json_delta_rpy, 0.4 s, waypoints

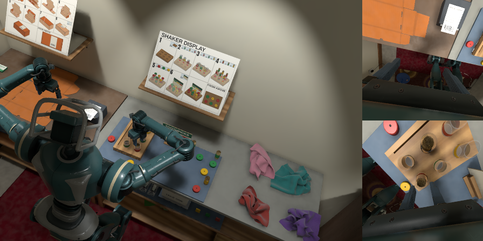R 407 -116 125, 1 1 -100, 93 -37 0, 36. L 332 361 302, 0 0 -100, 0 -100 0, 110. Base. Camera -507 -572 1566, 62 16 -77, 39 -91 12

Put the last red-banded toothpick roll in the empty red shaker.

{"right": {"position": {"x": 6.2, "y": -63.9, "z": 5.4}, "rotation": {"roll": 9.1, "pitch": -3.6, "yaw": -4.5}, "grip": 0.38}, "left": {"position": {"x": -0.1, "y": -0.1, "z": 0.1}}, "base": {"forward": -0.2, "left": -0.2, "turn_left": 0.0}}
